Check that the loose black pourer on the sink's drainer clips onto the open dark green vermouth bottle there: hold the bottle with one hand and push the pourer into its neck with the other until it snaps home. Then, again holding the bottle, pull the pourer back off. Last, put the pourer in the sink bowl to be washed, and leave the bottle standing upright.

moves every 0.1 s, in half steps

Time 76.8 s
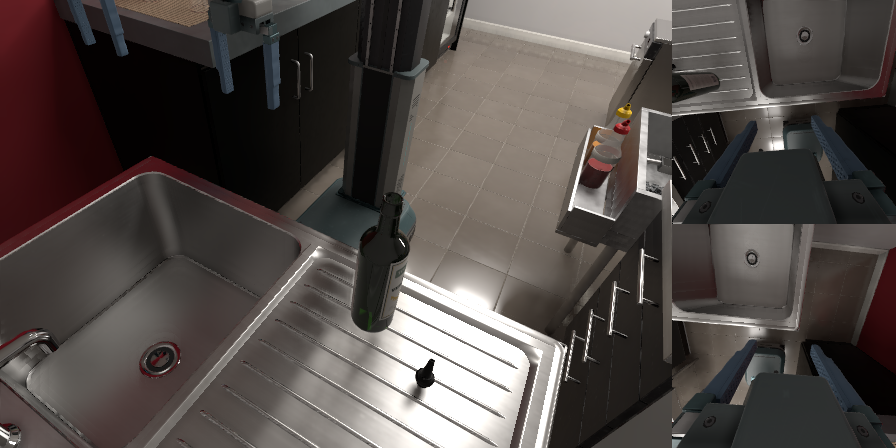C543 R394575443500600500414500551080e408512464 L468575398500600500414500551080e481512421

R502496502 L502496502
R512496484496498502500 L510496485496502502500
R529496456489492505500 L527496456489502505500
R548494432483488510500 L542494432483504510500
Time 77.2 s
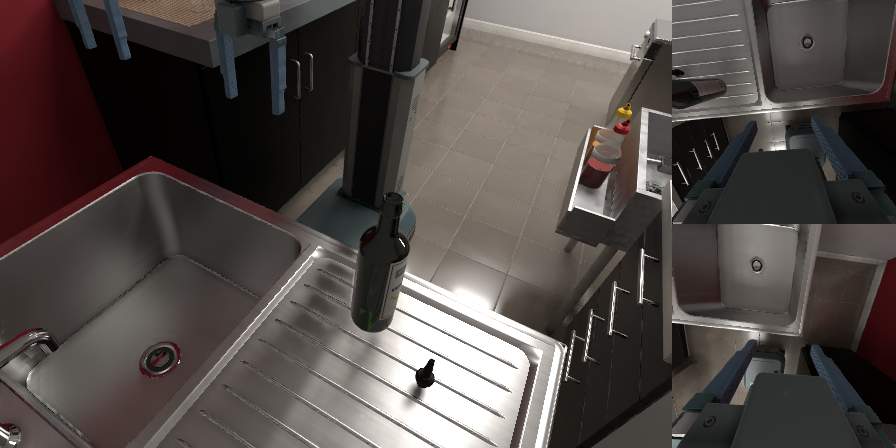C543 R397575438499600497413500549080e411512462 L470575394498600496414500552080e484512419

R560492418481486510500 L548492419481504512500
R568490415479486511500 L552490417479506513500
R570488415479486509500 L552486419479506513500
R573486420479486509500 L551484423479506513500
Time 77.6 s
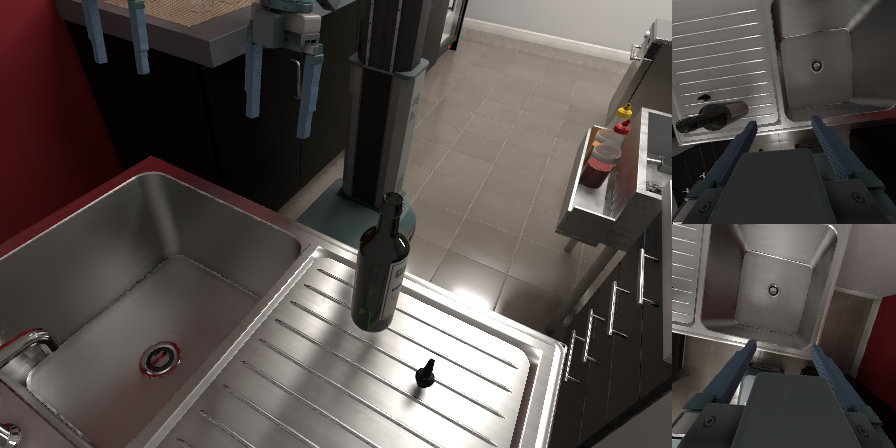C543 R412574418492598480408500539080e426512454 L482574374487597481417500556080e498512411

R575482422477486509500 L551482427479504513500
R579480426477486507500 L552480431479504513500
R580480429479486507500 L550478435479504513500
R582478431479486507500 L553476437479506513500
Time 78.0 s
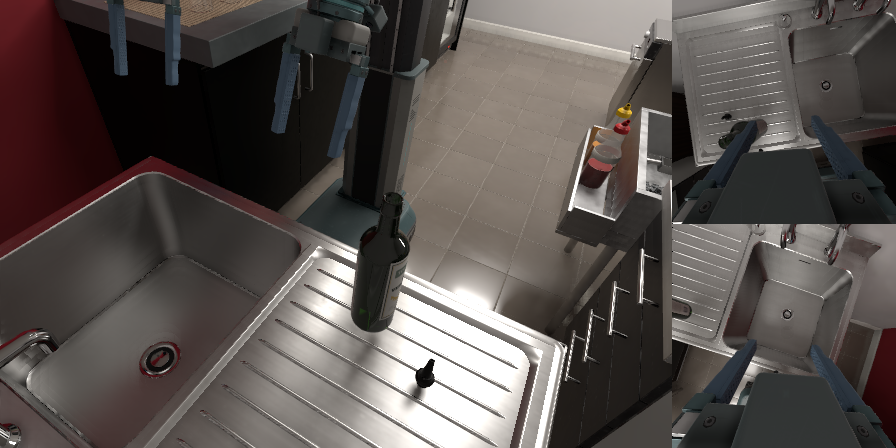C543 R428571402489593465404500529080e442512449 L493570359478592468419500558080e512512405

R584476433478486505500 L553474441479506513500
R587474437478486505500 L552472445479504513500
R590472442478486505500 L550470449481504512500
R592472444478486505500 L552470451481504512500
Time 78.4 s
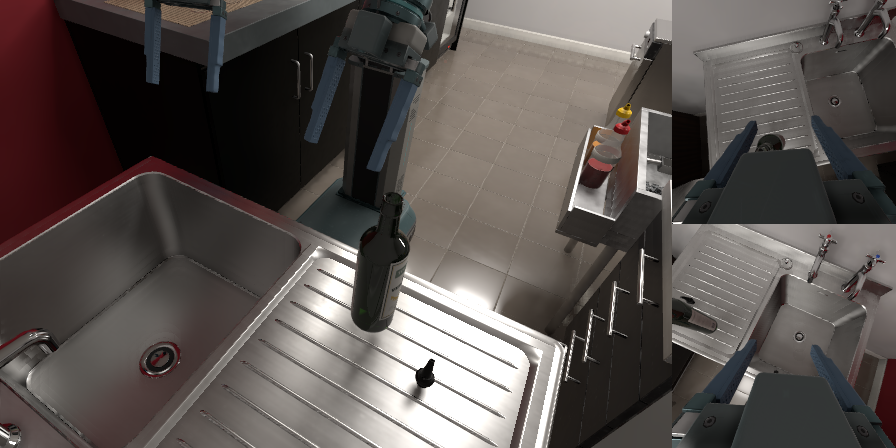C543 R445567389489587451402500521080e457512445 L503566348469585458421501561080e527512400

R592470448478486503500 L555468455481504512500
R594468450478486503500 L553466459481504512500
R595468456478488503500 L552464463481504512500
R596466460478488501500 L552464465481504512500
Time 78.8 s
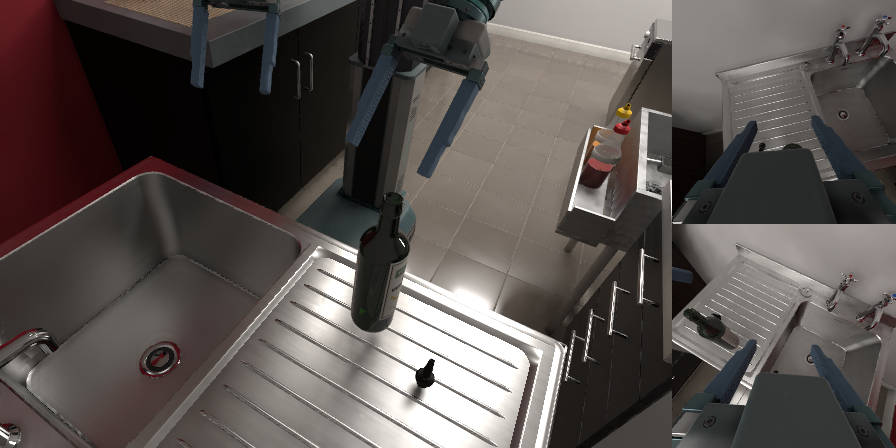C543 R467561377493577436401500510080e473512442 L516559338459574447423502563080e542512397

R596466464478486501500 L555462469481504512500
R598464465480486501500 L555460473481504512500
R599464469480488501500 L553460475481504512500
R601462473480488499500 L554460479483504512500
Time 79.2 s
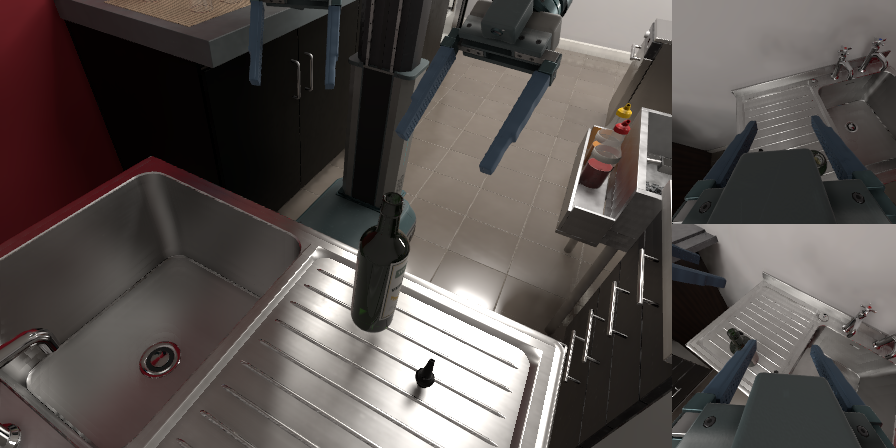C543 R489554369499566425400500501080e488512441 L528552331451563440424504565080e557512395

R602460477480488499500 L554458483483504512500
R601460483480486499500 L555456485483504512500
R603458487480486499500 L557456489483504512500
R592462491482488498500 L551460492485504512500
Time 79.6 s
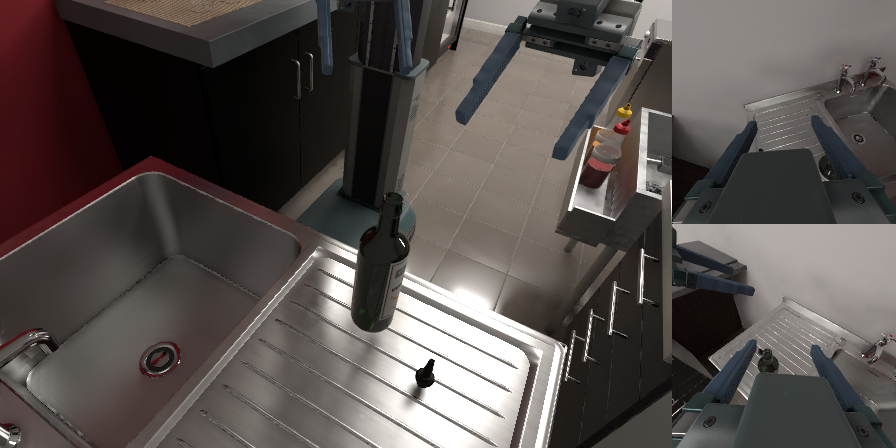C543 R511547364507555417400500491080e503512442 L540544327444551434426505567080e571512395

R570470493486492498500 L538466497487504510500
R542478499490494499500 L522476499
R518486502 L508486503496500502500
hold
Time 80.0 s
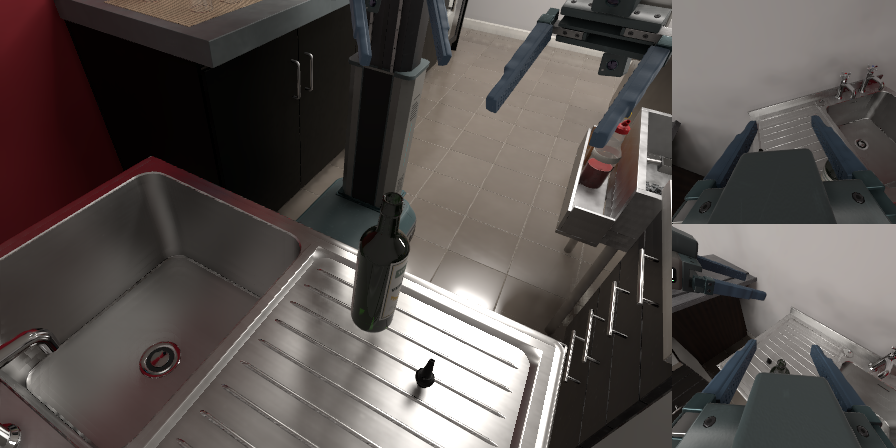C543 R519544363510550414401500488080e510512443 L544541327441545433427505568080e578512395

hold
hold
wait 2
R499500504 L498498502
R499506504e500510498 L498506502e500510498
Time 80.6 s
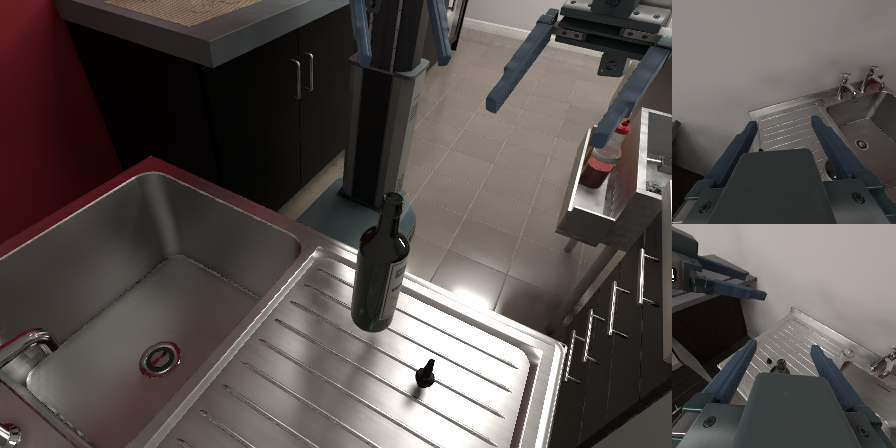C543 R519544363510550414401500488080e510512443 L544542327441545433426505568080e578512395

R498514502e500518498 L499512504e500518498
R498520502e500524498 L499520504e500524500
R499526504e500530498 L500526504e500530498
R499532504e500536498 L500532502e500536498
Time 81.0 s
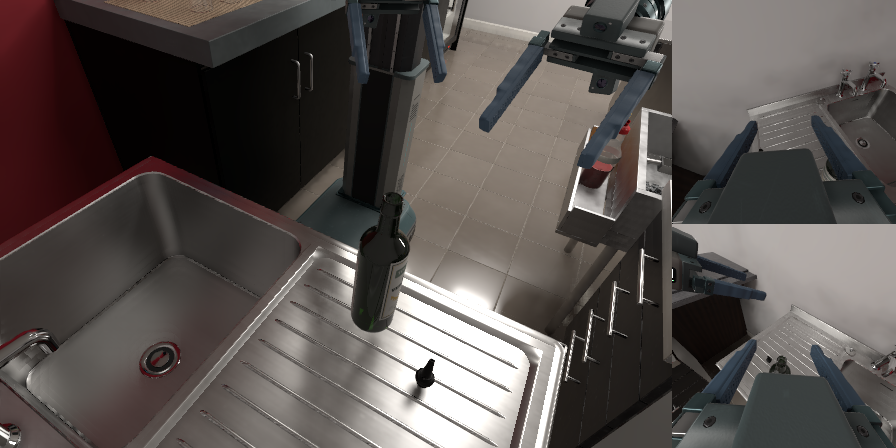C543 R518550363510550414401500488080e510517443 L544547327442545433426505568080e578517395

R500540504e502542498 L500538504e500542498
R500546502e501544496 L499544504e500544498
R500550502e501544494 L499548504e498544496
R499552504e501544494 L498552502e497544494
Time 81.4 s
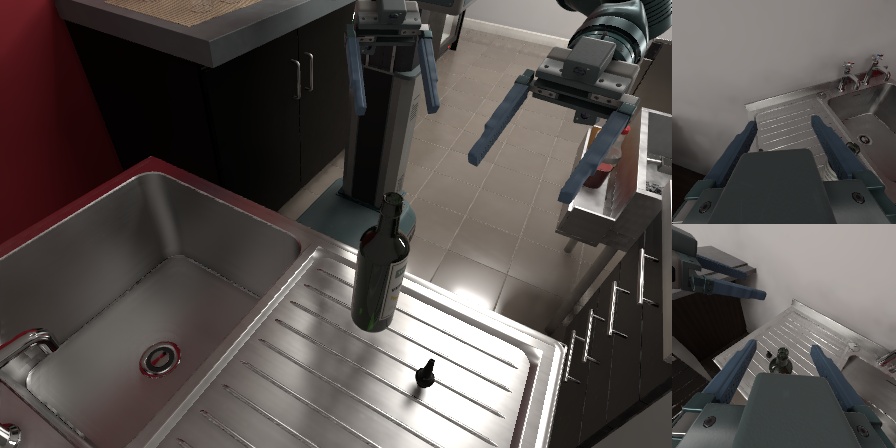C543 R519561363510551415401500488080e510527442 L544558327442546433426505568080e578527395

R499550504e500544496 L498550502e498544496
R499548504e500544496 L499546504e500544498
R499548504e500544496 L500546504e500544498
R499546504e500544498 L500546504e500544498
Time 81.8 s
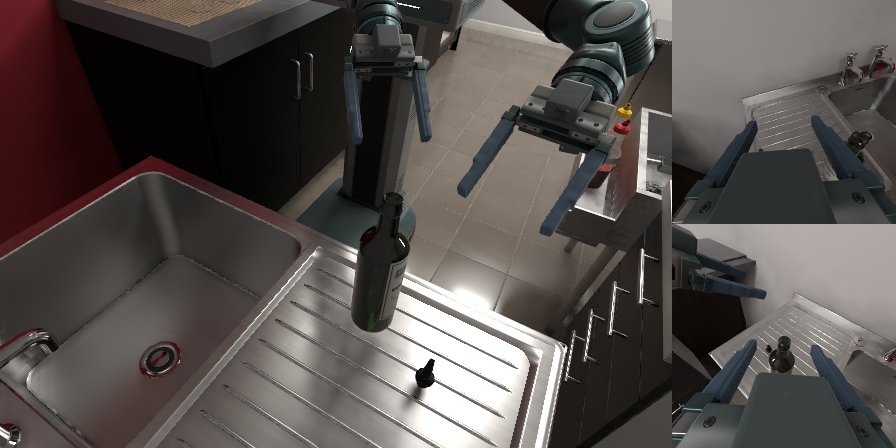C543 R518571363510552415401500488080e510537442 L544568327442547433427505568080e578537394

R500544502e502544498 L500544502e500544498
R500544502e502544498 L499544504e500544498
R500546504e502544498 L499544504e500544498
R499546504e500544498 L499544504e500544498
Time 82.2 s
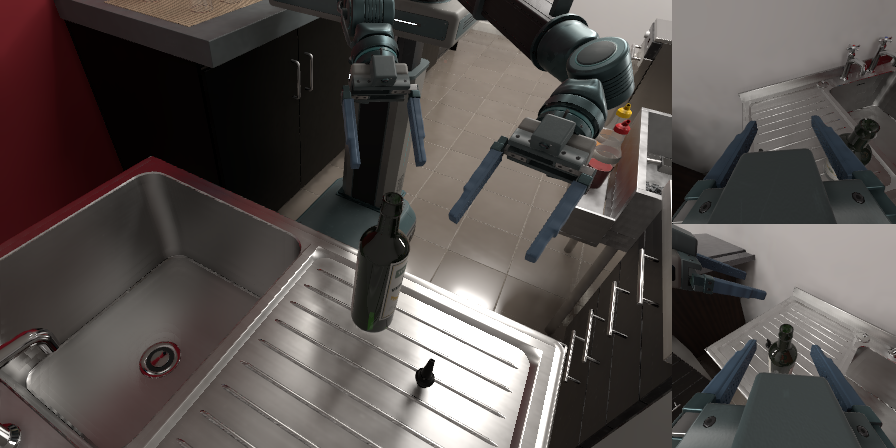C543 R519581363510551415401500488080e510547442 L544578327442547433427505568080e578547394

R498546502e500544498 L500544502e500544498
R498546502e500544496 L500546502e500544496
R499548504e502544498 L500546502e500544498
R499548504e502544498 L499546504e498544498
